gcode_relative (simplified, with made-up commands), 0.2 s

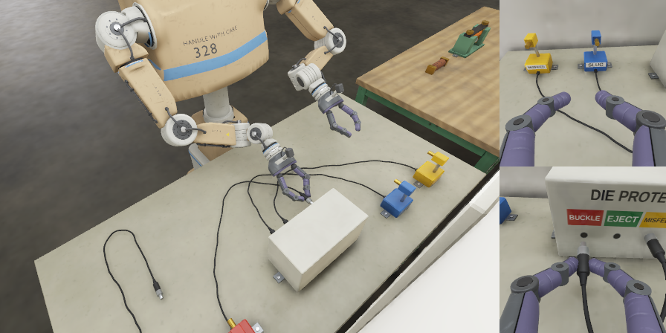R 531 -38 62, 90 -1 -44, -1 -100 0, 8, tips 0 -12 146, 0 12 146. L 480 224 138, 91 0 -42, 0 -100 0, 27, tips 0 22 146, 0 -22 147. Base. Camera 847 -456 775, -54 38 -75, 62 79 -4

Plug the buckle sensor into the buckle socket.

T1 G91 G1 X1.9 Y-0.3 Z-2.6 A0.0 B0.0 C0.0 S0.0
T1 M100 (thumb) 0.0 2.1 -2.6
T1 M100 (index) 0.0 -2.5 -4.1
T2 G91 G1 X0.0 Y0.0 Z0.0 A0.0 B0.0 C0.0 S27.4
